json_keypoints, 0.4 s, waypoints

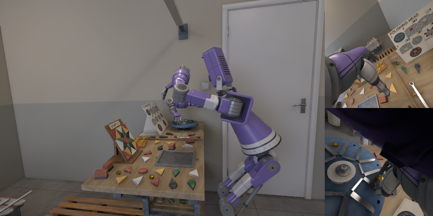R 477 -354 72, 0 0 -100, -64 77 0, 11, tips 17 27 106, 18 64 107, 7 43 73, -10 40 65. L 479 -78 343, 0 0 -100, -100 0 0, 96, tips 15 12 123, 21 -106 124, 4 -106 125, -13 -107 122. Base. Camera 228 1347 480, 22 -96 -15, -98 -21 -5
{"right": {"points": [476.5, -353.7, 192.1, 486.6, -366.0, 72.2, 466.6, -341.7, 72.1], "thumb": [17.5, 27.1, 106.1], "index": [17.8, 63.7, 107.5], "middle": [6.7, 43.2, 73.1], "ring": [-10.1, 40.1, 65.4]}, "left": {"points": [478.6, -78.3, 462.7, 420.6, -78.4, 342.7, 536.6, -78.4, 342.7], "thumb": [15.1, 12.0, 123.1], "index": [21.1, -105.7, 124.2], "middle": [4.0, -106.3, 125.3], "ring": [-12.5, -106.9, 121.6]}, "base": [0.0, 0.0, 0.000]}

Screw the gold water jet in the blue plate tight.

{"right": {"points": [477.2, -355.9, 191.4, 477.2, -365.8, 71.4, 478.2, -345.9, 71.4], "thumb": [18.4, 39.1, 101.8], "index": [20.1, 52.1, 102.0], "middle": [6.7, 43.2, 67.8], "ring": [-10.1, 40.2, 60.2]}, "left": {"points": [478.5, -78.6, 462.7, 420.6, -78.7, 342.7, 536.6, -78.7, 342.8]}, "base": [0.1, 0.1, 0.000]}
